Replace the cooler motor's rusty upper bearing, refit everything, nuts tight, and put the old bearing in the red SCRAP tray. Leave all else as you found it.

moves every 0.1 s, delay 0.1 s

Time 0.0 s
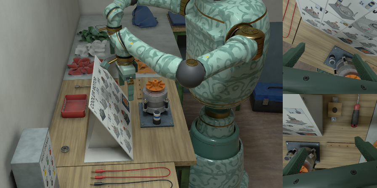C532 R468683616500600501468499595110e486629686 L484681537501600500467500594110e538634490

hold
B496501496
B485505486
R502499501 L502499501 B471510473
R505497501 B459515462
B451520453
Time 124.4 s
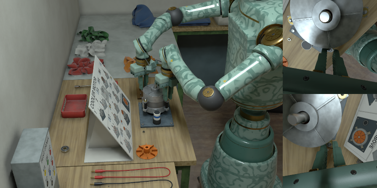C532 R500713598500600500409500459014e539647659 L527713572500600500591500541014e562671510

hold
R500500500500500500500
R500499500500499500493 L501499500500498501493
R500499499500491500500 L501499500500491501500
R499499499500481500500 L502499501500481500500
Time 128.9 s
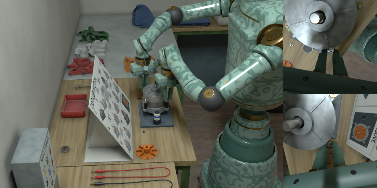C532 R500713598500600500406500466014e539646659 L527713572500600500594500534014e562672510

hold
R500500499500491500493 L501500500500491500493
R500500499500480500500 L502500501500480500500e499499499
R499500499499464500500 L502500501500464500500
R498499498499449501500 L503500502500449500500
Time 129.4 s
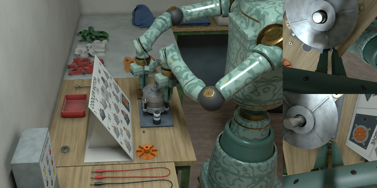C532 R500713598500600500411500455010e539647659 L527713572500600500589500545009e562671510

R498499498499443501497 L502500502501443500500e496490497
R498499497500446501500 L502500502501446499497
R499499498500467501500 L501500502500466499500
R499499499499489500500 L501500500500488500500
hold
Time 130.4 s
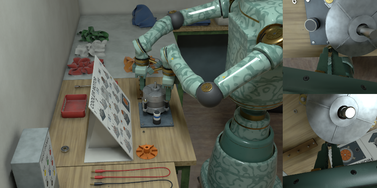C532 R500713597500600500481500402009e540651657 L528713573500600500519500598009e559666508

R501499501500536500500e498492502 L500500498500536500500
R502499502500551500500 L499499498499551500500
R503499503500557499500 L498499498499557501500e504511504
R503499502500554499500 L498500499499554500500
R502500501501533499500 L499500499499533500500
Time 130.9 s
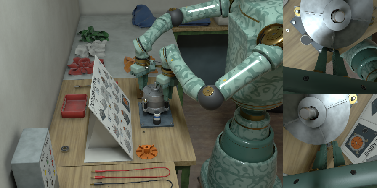C532 R500713598500600500419500441014e539648659 L528713572500600500581500559014e562670509

R501500500501511500500 L500499500500511501500
R501500500500502500500
L500500500500500500500
L500500500
hold
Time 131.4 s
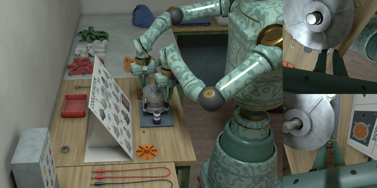C532 R500713598500600500405500468014e539647659 L527713572500600500595500532014e562672510

R501499500500498500493 L501499500500498500493
R500499500500491500500 L501499500500492500500
R499499499500481500500 L501499500500482500500e500499499
R499499499500465501500 L502499501500464500500
R498499498499450501497 L503499501501449500497
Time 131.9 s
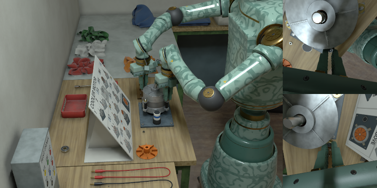C532 R500713598501600500411501454009e539647659 L527713572500600500589500545009e562671510

R498499497499443500500 L503499502501443500500e496490496
R499499497499446501500 L502499502500446499500
R499499498499466501500 L502499501500467499500
L501499500500489500500
hold
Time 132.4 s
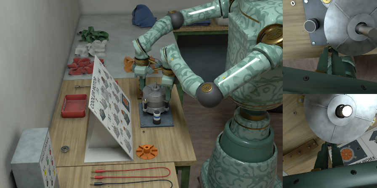C532 R499713597500600500476500403009e540651657 L528713573500600500524500597009e559666509

hold
R500499500500509501505e499495501 L501499499500509500505
R500499501500520500500 L500499499500520500500
R501499502500537500500 L500500498500536500500e504509502
R502500502501551500500 L499500498500551500500
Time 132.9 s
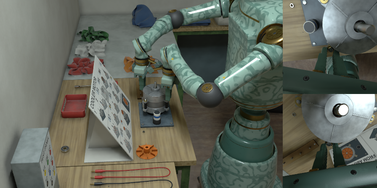C532 R499712597500600500467500406014e539650658 L528713572500600500533500594014e560666508

R503499502501557499500 L498499498499557501500e505511504
R503499502500554499500 L498499498499554501500
R503500502500533500500 L499500499500533500500
R501499501500512500500 L500500500500512500500
R500499500
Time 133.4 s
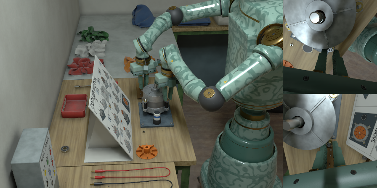C532 R500713598500600500406500466014e539647659 L527713571500600500594500534014e562672510

hold
R501500500500498500493 L501500500500498500493
R501500500500491500500 L501500500500491500500
R500500499500481500500 L501499501500481500500
R499500499500464501500 L502499501500464500500e497495499
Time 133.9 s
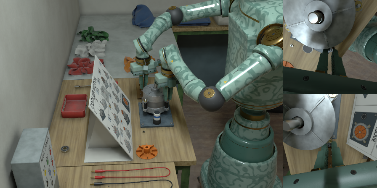C532 R500712598500600500407500463009e539647659 L527713571500600500593500537009e562671510

R498500498500449501497 L503499502500449500497
R498500497499443500500 L502500503500443500500
R499500497499446500500e501505497 L502500503501446500500e496491498
R499500498499467501500 L501500502501467500500
R500500499500489501500 L500500500501489500500
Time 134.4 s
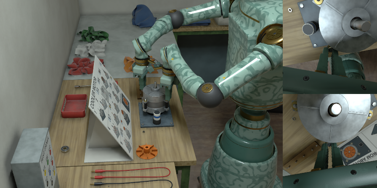C532 R500712597501600500471500404009e539650657 L528713573500600499529501596009e560666509

L500500500
R500500500500500500500 L500500500500500500500
hold
hold
R500500500500509500505 L500500499500509500505
R500500501500520500500 L500500499500520500500
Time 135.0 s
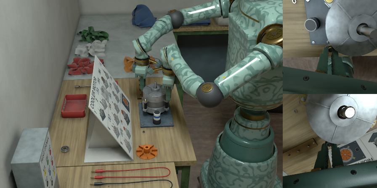C532 R499712597500600500481500402009e539650657 L528713573500600500519500598009e560666508

R501499502500536500500 L499499498500536500500e503508502
R503499502500550500500 L499499498499550500500
R503499502500556500500 L499500498499556501500e505511504
R502499502500554499500 L498499499499554501500
R502499501500534499500 L499499499500534500500
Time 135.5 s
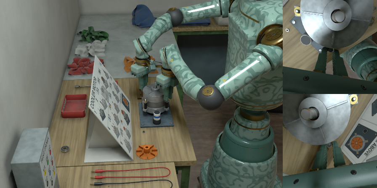C532 R500713598500600500419500441014e539648659 L528713572500600500581500559014e561670509

R501500501501512500500 L500500500500512500500
hold
hold
R500499500499491500493 L501499500500491500493
R500499499499480500500 L501499500500480500500e500498499
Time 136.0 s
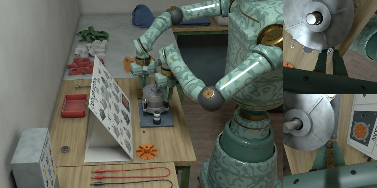C532 R500713598500600500405500468014e539646659 L527713572500600500595500532014e562671510

R499499499500464500500 L502499501500464500500
R498499498500449501500 L503499502500449500500
R498499497499443501500 L503499502501443500497e495491497
R499499497499446500497 L502500502501446500500
R499499498500467500500 L501500501501467500500
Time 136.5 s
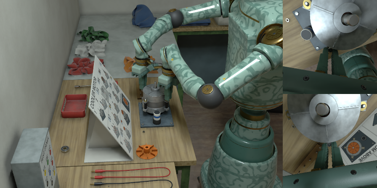C532 R500712598500600500453500412009e539650658 L528713572500600500547501588009e560668509

R500499499500489501500 L501500500500488500500
hold
hold
R500499500500509500505 L501500499500509500505
R500499501500519500500 L500500499500520500500
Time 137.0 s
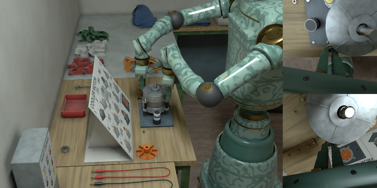C532 R500712597500600500481500402009e540651657 L528713573499600500519500598009e559666508

R501500502500536500500e498492503 L499499498500536500500e504508503
R503500502500551500500 L499499498499551500500
R503499502500557500500 L499500498499557500500e505511504
R503500502500554499500 L498500498499554500500
R502500501500533499500 L499499499500534501500
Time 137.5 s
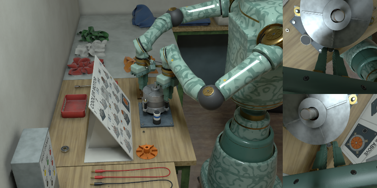C532 R500712598500600500419500441014e539647659 L528713572500600500581500559014e562670509

R501499501501511500500 L500499500
R501499500500502500500
L500500500499500500500
hold
hold
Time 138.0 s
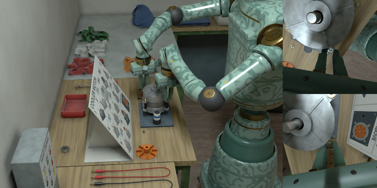C532 R500712598500600500405500468014e539646659 L527713571500600500595500532014e562671510

R500499500500491500493 L501499500500491500493
R499499500500480500500 L502499501501480500500e499499499
R498500499500464500500 L502499502501464500500
R498500498500450501500 L503500502501449499500
R498499498499443501497 L502500503501443499500e496490498
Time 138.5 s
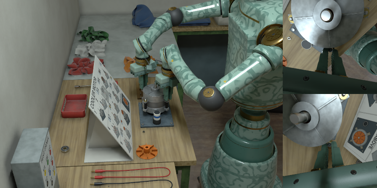C532 R500712598501600500420501441009e539648659 L528713572500600500580500560009e561670509

R498499497499446501500 L502500503500446500497
R499500498500466501500 L501500502500467500500
L501500500501488500500
hold
hold
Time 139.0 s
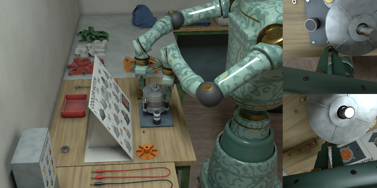C532 R500712597500600501481501402009e540651657 L528713573499600500519500598009e560666508

R500500501500509500505 L500500499500509499505
R500500501500520500500 L500500499499520500500
R501499501500536500500e498492504 L499499499499536500500e503509503
R502499502500551500500 L499498498500551500500
R503499503500557500500 L499499498500557500500
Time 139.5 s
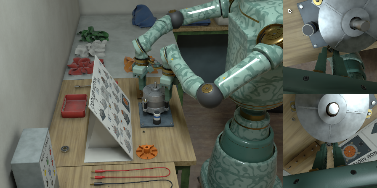C532 R499712597500600500452500412014e539649658 L528713572500600500548500588014e560668509

R503499502501554500500 L498500498499554501500e505511504
R502500501501534499500 L499500499499534501500
hold
hold
R501499500
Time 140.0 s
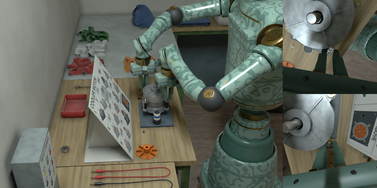C532 R500712598500600501405500468014e538646659 L527713571500600500595500532014e562672510

R501499500500499500493 L500499500500499500493
R500499500499492501500 L501500501501492500500
R499499500499481501500 L501500501501481500500
R499499499500464500500 L502500501500464500500
R498499499500450500497 L503499502500450499500e496491497
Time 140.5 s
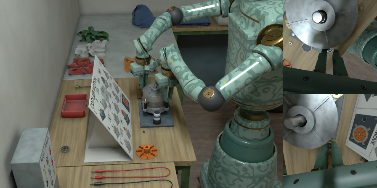C532 R500712598500600500411500455009e539647659 L527713572500600500589500546014e562671510

R498499498499443501500 L503499502501443499500
R498499498499446501500 L502500502501446500500
R499499499499466501500 L501500501500467500497
L501500500500489499500
hold
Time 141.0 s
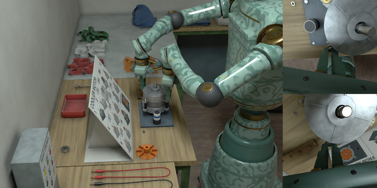C532 R500712597500600500479500402009e540651658 L528713573499600500521500598009e559666508

L501500500500500500500
hold
hold
R500499501501509500505 L501500499500509500505e502505502
R500499501501520500500 L500500499500520500500
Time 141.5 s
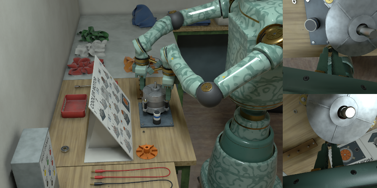C532 R500712597500600499481500402009e540651658 L528713573500600500519500598009e559666508

R501499502500537500500e498491503 L499499498500536500500
R502500502500551500500 L499499498499550500500
R503500503501557500500 L499499499499557501500e505511505
R503500502501554499500 L498500499500554501500
R502499501500534499500 L498500499500533501500
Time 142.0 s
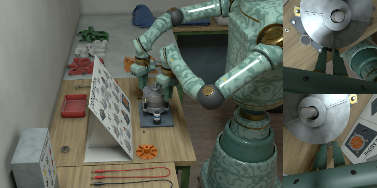C532 R500712598500600500419500441014e539647659 L528713572500600500581500559014e561670509

L500499499499512500500
hold
R501500500500500500500
hold
hold
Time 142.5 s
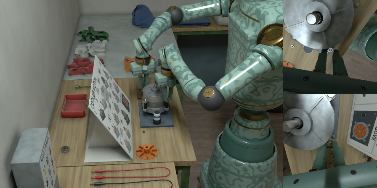C532 R500712598500600500405500468014e539646659 L527713571500600500595500532014e562671510

R500499500500491500493 L500500501501491500493
R500499499500480501500 L501500501501480500500
R499499499500464501500 L502500501500464500500e498496498
R498499498500450500500 L503500501500450500500
R498499497499443500497 L502500502500443500497
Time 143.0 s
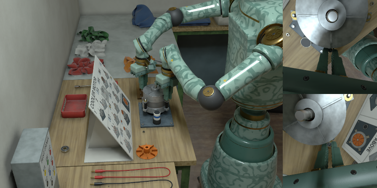C532 R500712598500600500426500432009e539648659 L528713572500600500574500568009e561670509

R499499497499446501500 L502500502501446500500e496492498
R499499498500467501500 L501500501501467500500
R500499499500489500500 L501500500500489499500
hold
L501500500500500500500
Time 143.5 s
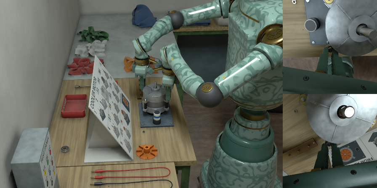C532 R499712597500600500481500402009e540651657 L528712573500600500519500598009e560666508

hold
hold
R500499500500508500505 L501500499500509500505
R501499501500519500500 L500500499500520500500
R502500502500536500500 L499500498500536500500e503508502
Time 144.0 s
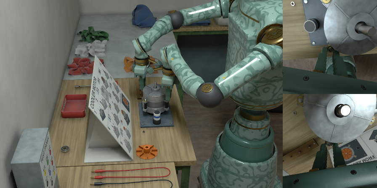C532 R499712597500600500471500404014e540651657 L528713573500600500529500596014e560666508

R502500503500551500500e498490504 L499499498499550500500
R503500502500557500500 L499499498499556501500
R503499502500554499500 L498499498500554501500e505511504
R502500501500533499500 L499500499500534500500
R501499501500511500500
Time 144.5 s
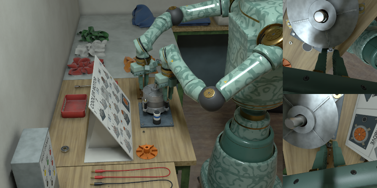C532 R500712598500600500407500464014e539647659 L527713571500600501593500536014e562671510

R501499500
hold
hold
hold
R500500500500492500493 L501500501500492500493
R499500500500481500500 L501500501500481500500
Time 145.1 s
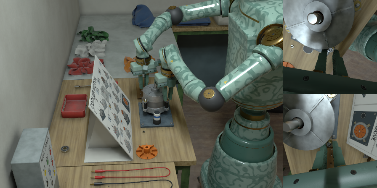C532 R500712598500600500405500468014e539646660 L527713571500600500595500533014e562672510

R499500499500464500500 L502499501500464500500
R498500498500449500500 L503499502500449500500e496491497
R498500497500443501500 L502499502500444500497
R498500497499446501497 L502499502501446500500
R499500498499467500500 L501500502501466500500
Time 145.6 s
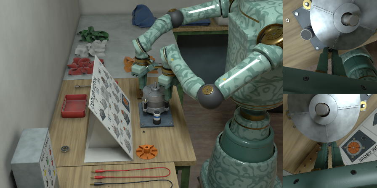C532 R500712598500600501453501412009e539650658 L528713572500600500548501588009e560667509

R500500499500488501500
R500500500500498501500
hold
hold
hold
hold
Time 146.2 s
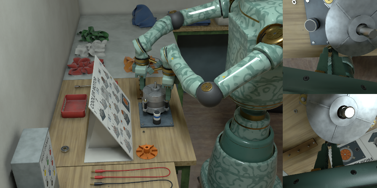C532 R499712597500600500481500402009e540651657 L528713573500600500520500598009e559666508

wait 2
R500500500500509500505 L500501499500508500505e502505501
R500500501500520500500 L500500499500519500500
R501500502500536500500e498492503 L499500498500536500500
R502499502500550500500 L499499498499551500500
R503499502500557499500 L499499498499557501500e505512504
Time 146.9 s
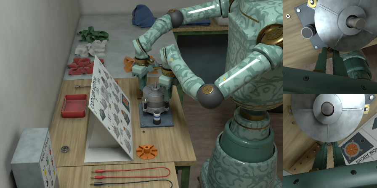C532 R499712598500600500442500418014e539649658 L528713572500600500558500582014e560668509

R503499502500554499500 L498499498500554501500
R502499501501533500500 L499500499500533500500
R501499500501511500500 L500500500500511500500
R501500500
hold
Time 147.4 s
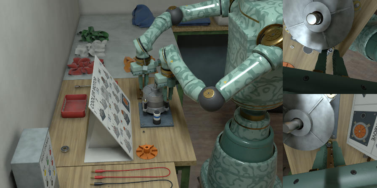C532 R500712598500600501405500468014e538646659 L527713572500600500595500532014e562672510

R500500501499498500493 L500499500499498501493
R500499500499492500500 L501499500499491500500
R499499500500482500500 L501499501500481500500
R499499499500464501500 L502499501501464500500e499496498
R498499498499449501497 L502499502501450500497
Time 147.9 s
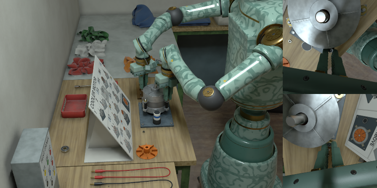C532 R500712598500600500414500448009e539647659 L528713572500600500585500552009e561670510

R498499498499443501500 L502499502500443500500
R499499497499446501500 L502499502501446500500e495490498
R499499498500467500500 L501499502501466500500
R500499500500489500500
R500499500
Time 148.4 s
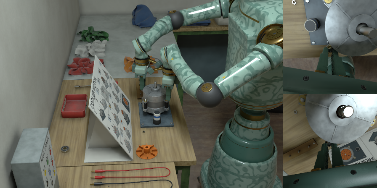C532 R499712597501600501480501402009e540651657 L528713573499600500519500598009e560666508

L500499500500500500500
hold
R500499500500502501505 L500499500500502500505
R500499501500509500500 L500499499500509500500
R501500501500518500500 L500499499500518500500
R502500502500535500500 L500500499500535500500e504508502
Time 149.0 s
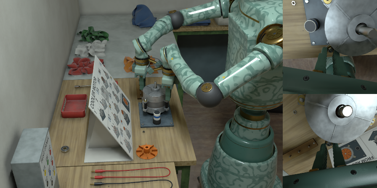C532 R499712597500600500475500403014e540651658 L528713573500600500525500597014e560666508

R502500502500551499500 L499500498499551501500
R503500502500557499500e497489503 L499500498499557501500e505512503
R503499502501554500500 L499499498499554500500
R502499502501533500500 L499500499500533500500
R501499501500511499500 L500500500500511500500
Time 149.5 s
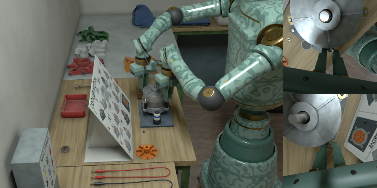C532 R500712598500600500409500459014e539647659 L527713572500600500591500542014e562671510

hold
R501500500500500500500 L500499500
hold
hold
R500499499500491500493 L501500501500492500493
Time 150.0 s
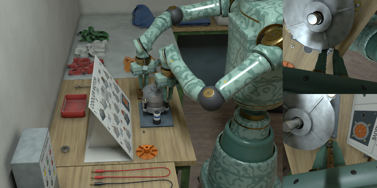C532 R500712599500600500405500468014e538646660 L527713571500600500595500532014e562671510

R499499499500480500500 L502500501500481500500e500499499
R499499498499464501500 L502499501501464500500
R498499498499450501500 L503499502501449500500
R498499497499444500497 L503499502500443500497e495490497
R499499497499446501500 L502499502500446500500
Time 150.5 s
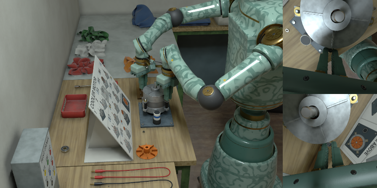C532 R500712598500600500434500425009e539649659 L528713572500600500566500575009e561668509

R499499498500466501500 L502499502501467500500
R500499499500488500500 L501499501501488500500
L501499500
R500499500
R500499500500502501505 L501499500500502499505
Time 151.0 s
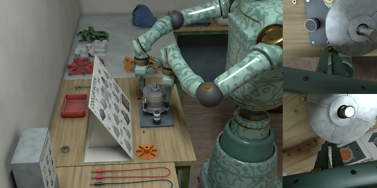C532 R499712597501600500481500402009e540651657 L528713573499600500519500598009e559666508

R500499500500509501500 L501499499500509500500
R500499501500519500500 L500500499500519500500
R502500502500536500500 L499500498499536500500e504508503
R503500503500551500500 L499499498499551501500
R503499502500557499500 L499500498499557501500e505512504
